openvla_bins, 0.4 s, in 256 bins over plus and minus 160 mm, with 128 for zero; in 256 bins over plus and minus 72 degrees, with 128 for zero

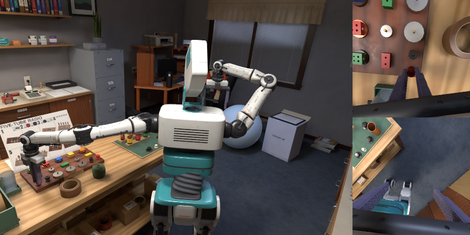R 243 -73 1496, -5 93 37, 100 7 -3, 128. L -749 341 1266, -5 93 38, 90 21 -39, 22. Base. Camera 884, 5 -93 -37

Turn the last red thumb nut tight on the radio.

128 128 128 128 128 128 255 128 128 128 124 204 159 32 128 128 128
